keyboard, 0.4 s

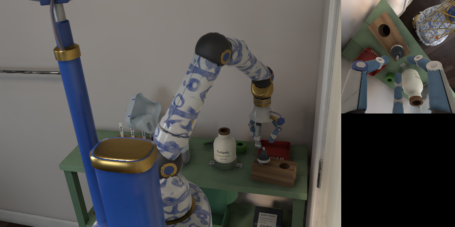R 262 740 1175, 1 100 0, -100 1 -1, 47, tips 0 -32 147, 27 16 146, -27 16 147. Base. Camera 900, -4 45 89, 100 10 0

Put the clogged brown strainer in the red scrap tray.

> a62 r38 w46 z16 thumb 0 -2 0 index 1 1 0 middle -1 1 0
